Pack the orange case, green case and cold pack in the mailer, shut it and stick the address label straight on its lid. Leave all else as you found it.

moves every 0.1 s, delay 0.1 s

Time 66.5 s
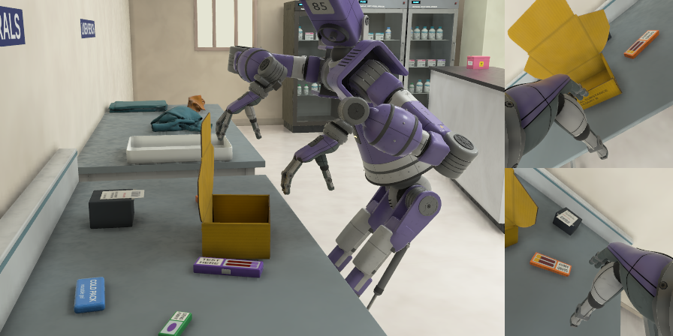C514 R491582679500600500401500484096t515488623i521606624m504606625r487607622e492528754 L536599595500600500599500515096t515512623i521394624m504394625r487393622e628580602

hold
R495503507500499500500
R487507519500497500500
R478512531500495500500
R473515539500493500500
R471516542500492500500e518510555
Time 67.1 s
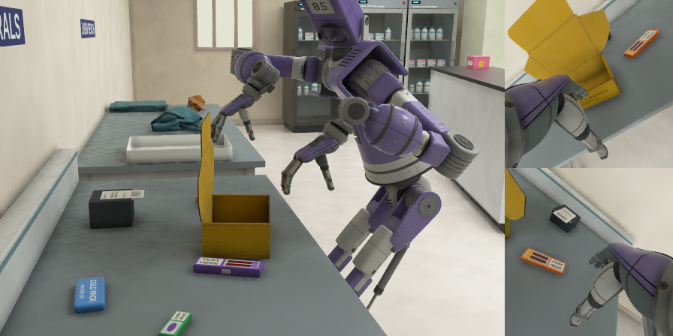C514 R485585687500600500402500479096t515488623i521606624m504606625r487607622e493530764 L536599595500600500599500515096t515512623i521394624m504394625r487393622e628580602

R470516543500492500500e523508555
R470516543500493500500e525508550
R469517544500493500500e527508546
R470519544500493500500e527510540
R471515542500493501500e525505532
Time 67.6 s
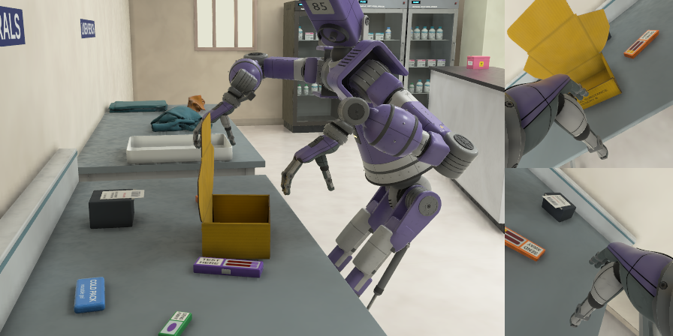C514 R469594710500600500406501466096t515488623i521606624m504606625r487607622e505536791 L536599596500600500599500515096t515512623i521394624m504394625r487393622e629580602

R470517543500493500500
R470516542500492500500
R470516543500492500500
R470516543500493501500
R470517543500493501500
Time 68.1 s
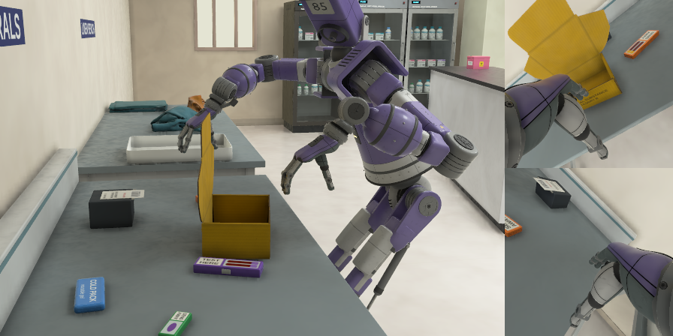C514 R454602732500600500412500453096t515488623i521606624m504606625r487607622e516538804 L536599595500600500599500515096t515512623i521394624m504394625r487393622e628580602

R471516542500492500500
R470516543500492500500e500502500
R470516542500493501500
R472515539501493501500
R478513532501494500500
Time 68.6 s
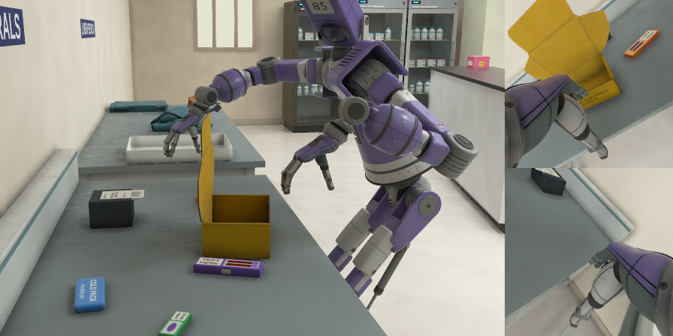C514 R439611754500600500418500443096t515488623i521606624m504606625r487607622e519541806 L536599595500600500599500515096t515512623i521394624m504394625r487393622e628580602

R485508520500496500500
R494504509
R499501502
hold
hold
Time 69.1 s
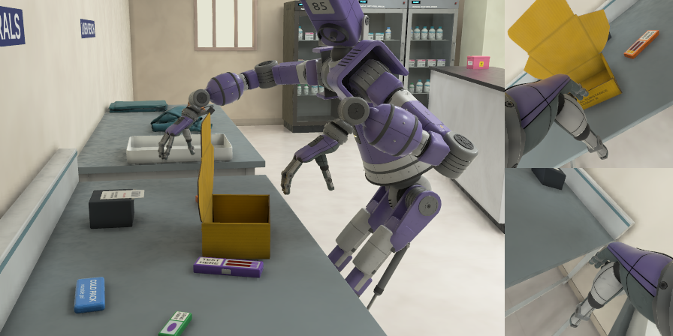C514 R434614761500600500421500439096t515488623i521606624m504606625r487607622e517544804 L536599595500600500599500515096t515512623i521394624m504394625r487393622e628580602

hold
B500502499
B500505499
B499508498
B499510498
B499512497
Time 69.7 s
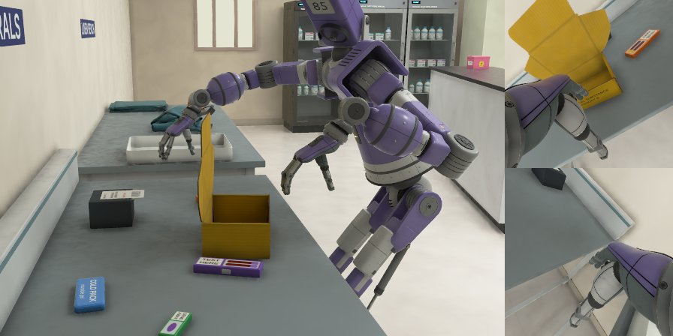C514 R434614760500600500421500439096t515488623i521606624m504606625r487607622e517544802 L536599594500600500599500515096t515512623i521394624m504394625r487393622e629580600

B499514497
B499517496
B499519495
B498521494
B498523494
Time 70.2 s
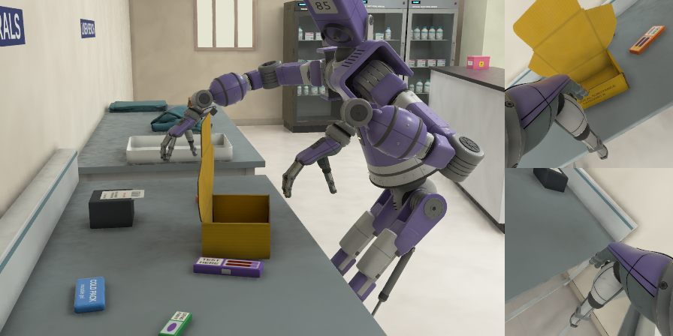C514 R437614754500600500420500440096t515488623i521606624m504606625r487607622e521544796 L537599587500600500599500514096t515512623i521394624m504394625r487393622e629580592

B498525494
B498527494
B498529493
B498530492
B498532492
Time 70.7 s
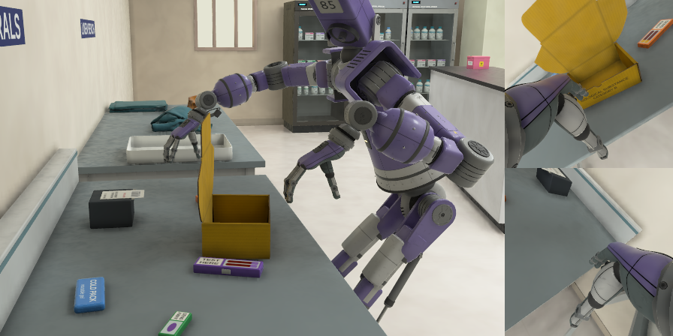C514 R441614745500600500419500442096t515488623i521606624m504606625r487607622e526544785 L537599576500600500599500512096t515512623i521394624m504394625r487393622e630580579

B498534492
B498535491
B497537490
B497538490
B497539491
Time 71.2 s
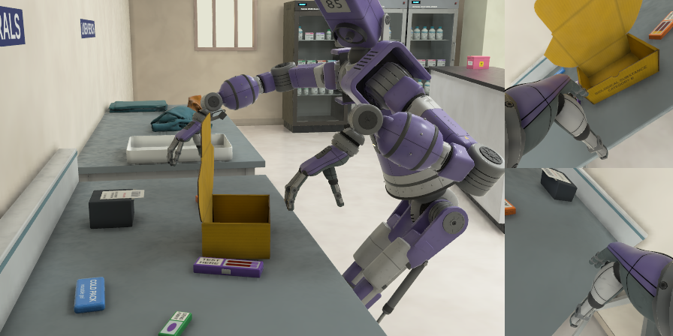C514 R446614733500600500417500444096t515488623i521606624m504606625r487607622e532544769 L537599560500600500600500508096t515512623i521394624m504394625r487393622e629580560

B497540490
B497541490
B497542490
B497542490
B497542490
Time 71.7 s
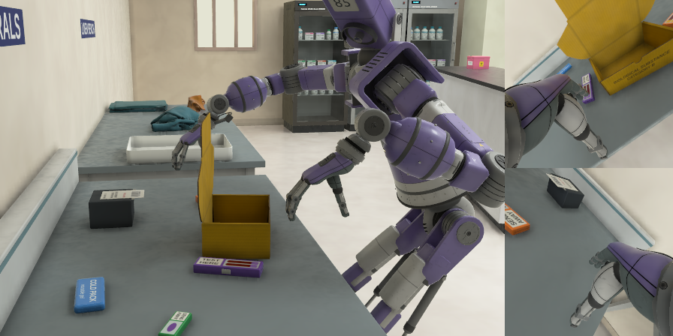C514 R452614717500600500415500447096t515488623i521606624m504606625r487607622e539544751 L537599542500600500600500505096t515512623i521394624m504394625r487393622e629580539

B497542489
B498543489
B498543489
B497542490
B497542490
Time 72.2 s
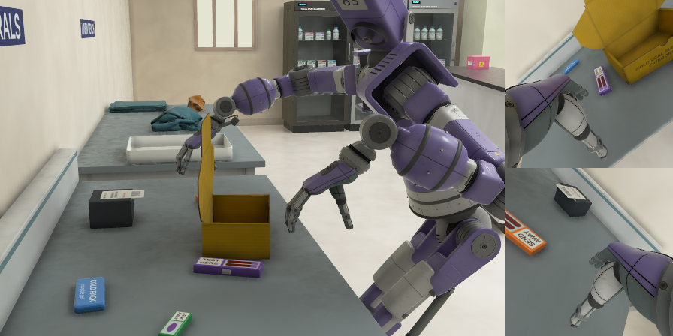C514 R457613703500600500413500450096t515488623i521606624m504606625r487607622e546544732 L535599525500600500600500501096t515512623i521394624m504394625r487393622e627580516

B497541490
B497540490
B497540490
B497540490
B497539490
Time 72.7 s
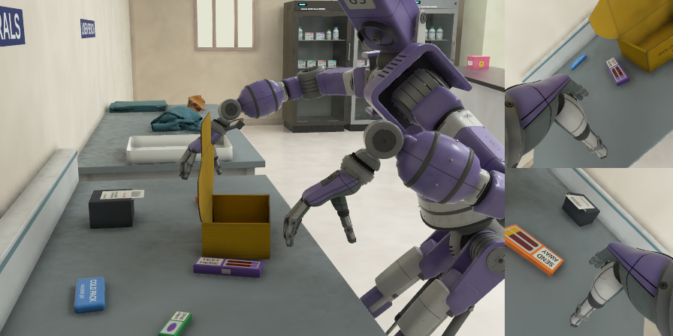C514 R462614686500600500411500454096t515488623i521606624m504606625r487607622e552544713 L533599504500600500600500497096t515512623i521394624m504394625r487393622e625580494

B498538490
B498536491
B498534492
B497533492
B497531492
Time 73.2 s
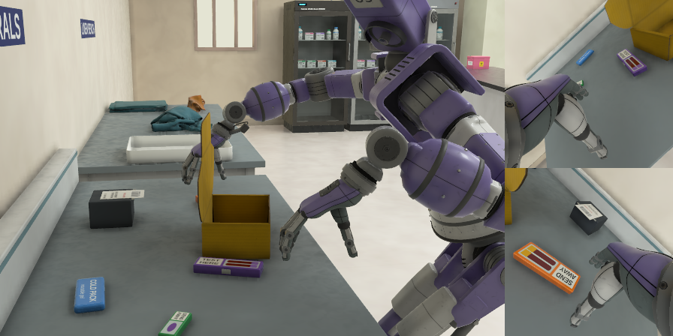C514 R466614671500600500410500457096t515488623i521606624m504606625r487607622e556544695 L531599487500600500600500494096t515512623i521394624m504394625r487393622e622580474

B498530492
B498529493
B498527494
B498524494
B499522494
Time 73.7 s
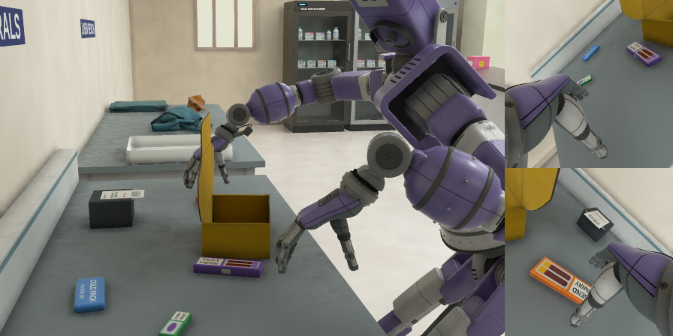C514 R468614660500600500409500459096t515488623i521606624m504606625r487607622e559544681 L529599475500600500600500492096t515512623i521394624m504394625r487393622e620580458

B499520495
B499518496
B499515496
B499513497
B499511497
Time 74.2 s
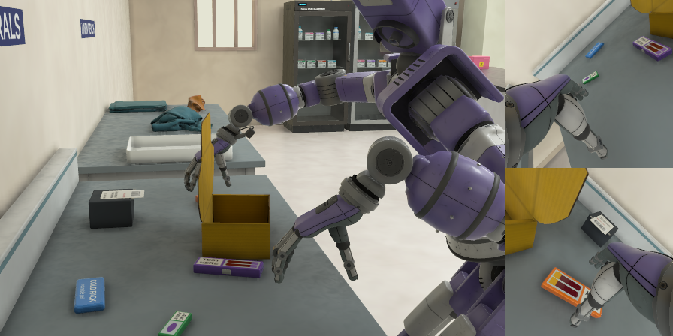C514 R470613652500600500408500461096t515488623i521606624m504606625r487607622e561544672 L527599465500600500599500490096t515512623i521394624m504394625r487393622e618580448

B499509498
B499506498
B500504499
hold
hold
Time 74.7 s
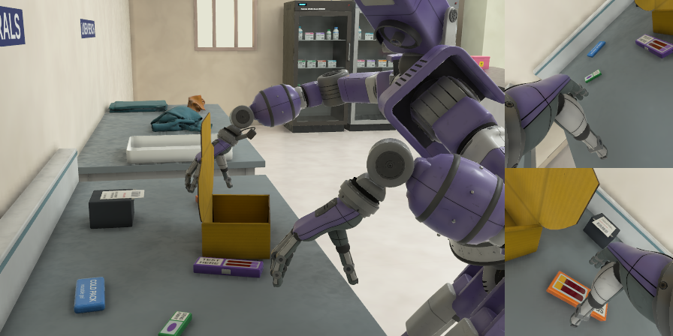C514 R471613649500600500408500462096t515488623i521606624m504606625r487607622e562544668 L526599462500600500599500489096t515512623i521394624m504394625r487393622e617580444

hold
hold
hold
hold
R500500507t500503501i500497501m500497500r500497500 L486502506500499500500t500497501i500503501m500503500r500503500
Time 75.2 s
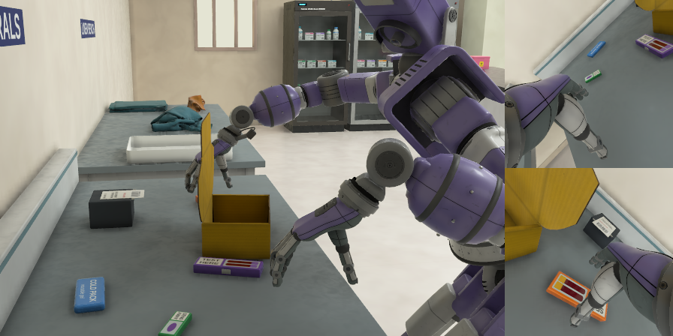C514 R470614649500600500408500462096t515488623i521606624m504606625r487607622e562544668 L526599462500600500599500489096t515512623i521394624m504394625r487393622e617580444

R500500513t500508501i500492501m500491500r500491500 L472504512500497500500t500492501i500508501m500509500r500509500
R499500511t500512501i500489501m500488500r500488500 L459506516500496500500t500488501i500511501m500512500r500512500
Rt500511500i500488500m500488500r500488500 L454506519500496500500t500489500i500511500m500512500r500512500
Rt500504501i500499500m500499500r500495500 L451506520500495500500t500491501i500504501m500502500r500505500
Rt500517501i500491501m500495500r500495500 L451506521500495501500t500499500i500501500m500501500
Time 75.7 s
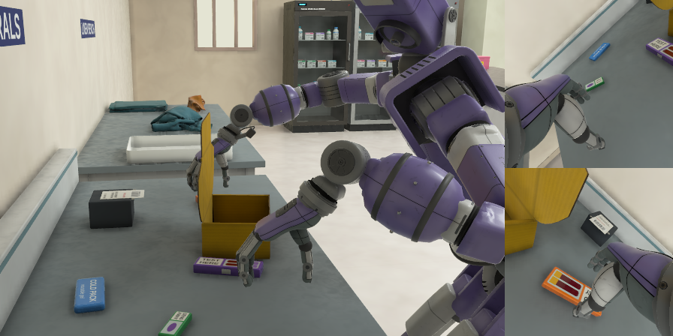C514 R470613652500600500408500462077t515500624i521592625m504593625r488593622e562545668 L509602469501600500600499494077t515499624i521407625m504407625r488407622e600577436

Rt500504500i500497500 L455506519500496501500t500494500i500503500m500502500r500501500
Rt500513500i500492500m500495500 L458506517500496501500t500482500i500510500m500507500e450488499
Rt501524496i500486499m500492499 L457506516500495501500t499500500i500501500m500503500e454517515
Rt500500499i500500499m500499500 L453507519501495501500t500505500e452537530
Rt500489499i500505499 L451507522501496501500m500498500e452536536
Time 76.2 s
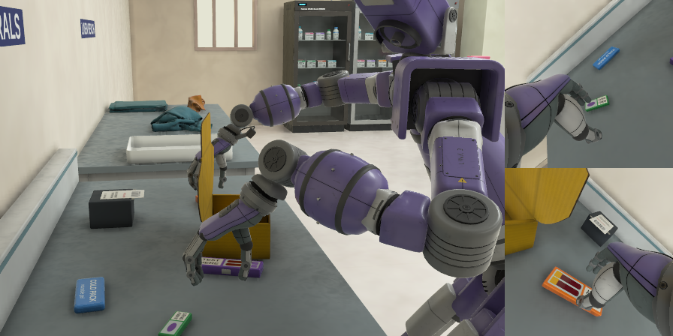C514 R470613652500600500408500462047t515522624i521581626m504587625r488590622e562545668 L486605478500600499600500503064t515490625i521412626m504410625r488408622e572571433

L450507523500496500500
Ri500504500 L451506523500496501500
L451506522500495501500
L450507522500495501500
L451507521500496501500
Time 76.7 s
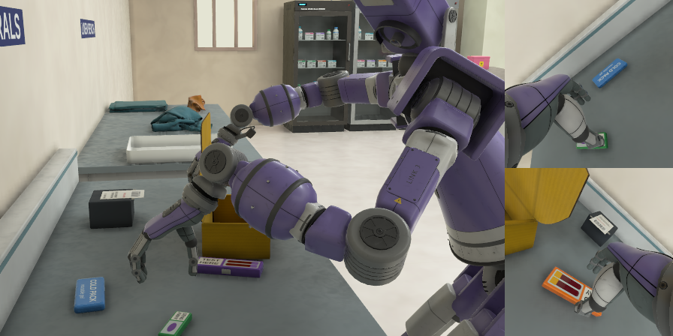C514 R470613652500600500408500462069t515505624i521589625m504589625r488590622e562545668 L460608489501600500599499512073t515497625i521409626m504409625r488408622e548583452

L451507522500496501500
L450507522500495501500
L451507522500495501500
L451508522500495501500
L456507519500496501500
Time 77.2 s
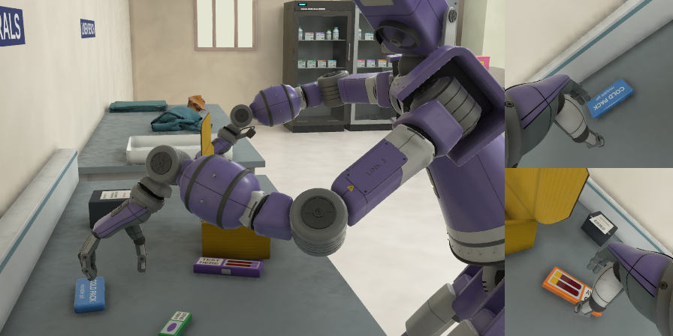C514 R470613652500600500408500462069t515505624i521589625m504589625r488590622e562545668 L435612499501600500598499520073t515497625i521409626m504409625r488408622e528581474

L462506517500497501500
L475504511500498501500
L489502506
hold
L500501501
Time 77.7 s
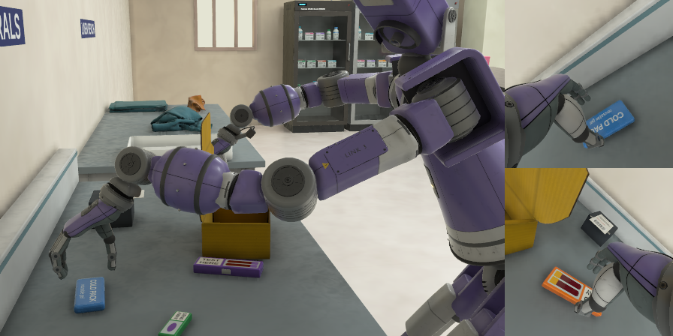C514 R470613652500600500408500462069t515505624i521589625m504589625r488590622e562545668 L421614505500600499597500524073t515497625i521409626m504409625r488408622e517571490

hold
L500501501
R500508500 L500508501
R500519500 L500519501
R500526500 L500527501
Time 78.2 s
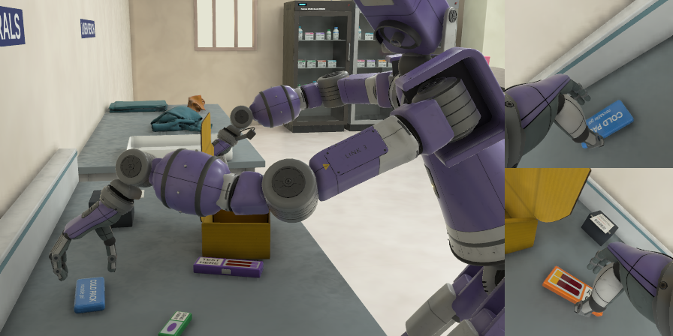C514 R470616652500600500408500462069t515505624i521589625m504589625r488590622e562545668 L421616505500600500597500524073t515497625i521409626m504409625r488408622e517572490

R500526500 L500527501
R500522500 L500522500
R500517501 L500516500
R500510500 L500509500
L500505500
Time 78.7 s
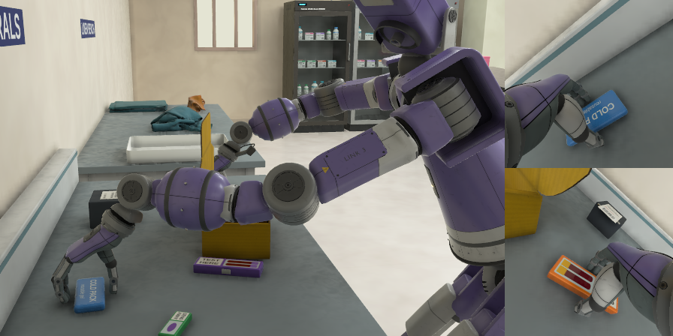C514 R470627652500600500408500462069t515505624i521589625m504589625r488590622e560551666 L421627505500600500597500524073t515497625i521409626m504409625r488408622e518574493

hold
hold
Rt500503500i500499500 Lt500498500m500501500r500505500
Rt500508500i500493500m500494500r500494500 Lt500493500i500503500m500503500
Rt500514500i500488500m500488500r500488500 Lt500491500i500504500
Rt500513500i500487500m500488500r500488500 Lm500503500r500503500
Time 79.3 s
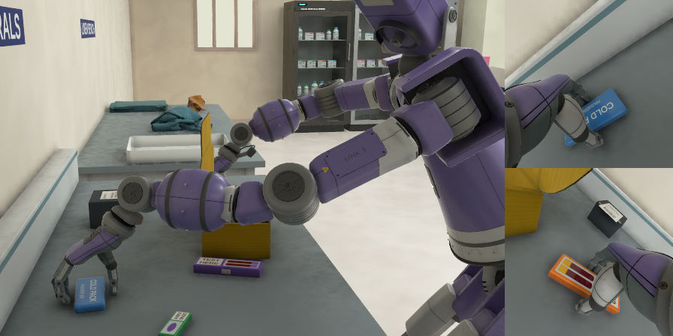C514 R470627652500600500408500462062t515509624i521585625m504587625r488587622e560551666 L421627505500600500597500524070t515495625i521410626m504410625r488412622e518574493

Rt500511500i500488500m500488500r500488500 Lt500493500i500504500m500504500r500504500
Rt500500501i500499500m500499500r500494500 Lt500494500i500504500m500504500r500504500
Rt500504500i500499500r500499500 Lt500494500m500504500r500504500
R500495500t500506499r500499500 L500493500t500494500i500504500m500504500r500504500
R499485500t500508499i500496500m500498500 L500480500i500504500r500504500
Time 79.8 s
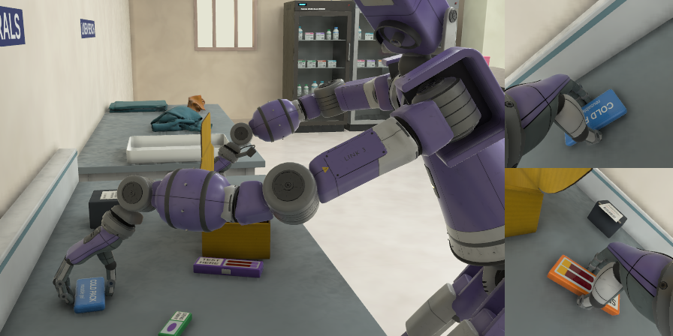C514 R471627652500600500408500462046t515517625i521577625m504578625r487576622e560551666 L421627505500600500597500524058t515488625i521415626m504416625r488417622e518574494

R499476500i500494499e504486504 L504467500t500495500i500504500m500504500r500504500
R500474500m500497499e504484504 L511462501t500495499i500504499m500504500r500504500
R500474500r500497499 L522464502t500497500i500504500m500505500r500505500e509505476
R500481500t500507499 L524474503t500493500i500508500m500509500r500509500
R500490500t500508499m500499500 L516489502t500490500i500512500m500512500r500512500
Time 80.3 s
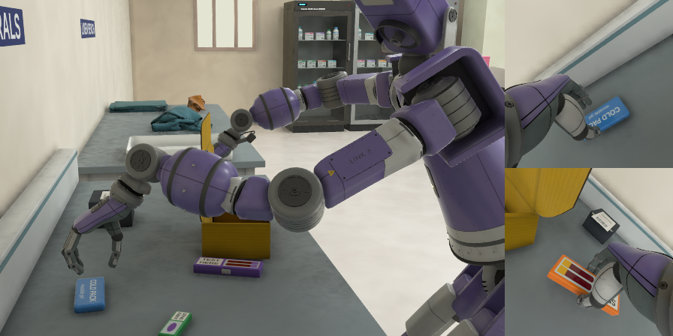C514 R470616652500600500408500462044t515517625i521575625m504576625r487575622e562545668 L427611506499600499597501524045t515481624i521421625m504422625r488424622e520575487

R500498500r500499500 Lt500489500i500512500m500512500r500512500
Lt500489500i500513500m500512500r500512500
R500500500 L500500500i500509500r500503500
Lt500497499i500503499m500501500r500503500
Lt500493498i500504499m500502499r500503500
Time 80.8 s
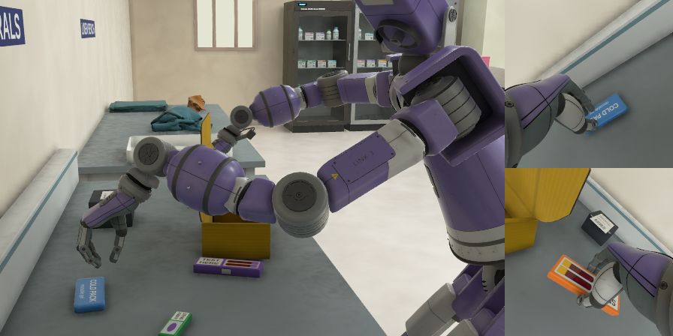C514 R470614652500600500408500462044t515517625i521575625m504576625r487576622e562544668 L430609506500600500597500524013t515467625i521439626m504439625r488439622e522576483

Lt500498500i500504500m500503500
Li500501500m500501500
Lt500497499i500502499m500502500
R499497504t500511498i500494499m500498500r500498500 L497501500t500506500i500494500m500496500r500493500
R494490515500502500500t500515497i500492499m500497499r500497499 L490505499t500512500i500489500m500490500r500491500
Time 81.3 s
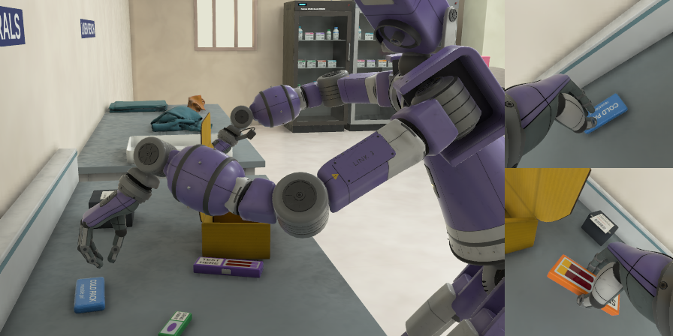C514 R470614652500600500408500462044t515517625i521575625m504576625r487576622e562544668 L430610506500600500597500524007t515463624i521442624m504440625r488442622e522576483

R493482524500504500500t500515497 L483509499t500518501i500484501m500485500r500485500
R503473523500508500500t500515497i500491499m500496499 L480511499t500519500i500482500m500484500r500484500
R518469512500512500500 L482509498t500519500i500482500m500482500r500481500
R533475492500514500500 L490505499t500518500i500483500m500483500r500485500
R541486474500513500500 L497501499r500487500
